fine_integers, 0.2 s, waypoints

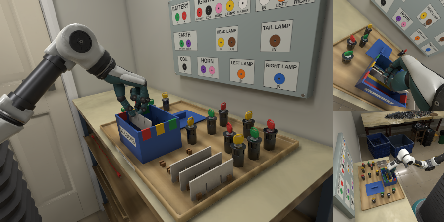R 513 -319 969, 2 -2 -100, 100 1 2, 0, tips 14 40 124, 24 53 125, 5 53 125, -10 43 56, -22 41 51. Base. Camera 318 -825 1163, 47 81 -35, 84 -54 -11
51256,-31881,96914,21932,22044,-28,0,1433,4008,12365,2353,5289,12471,482,5268,12502,-1030,4284,5614,-2186,4136,5075,0,0,0

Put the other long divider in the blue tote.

51268,-31871,96347,21929,22037,-28,0,1594,5820,11653,2143,4386,12088,495,4192,11910,-1065,4233,5578,-2146,4135,5068,0,-17,1
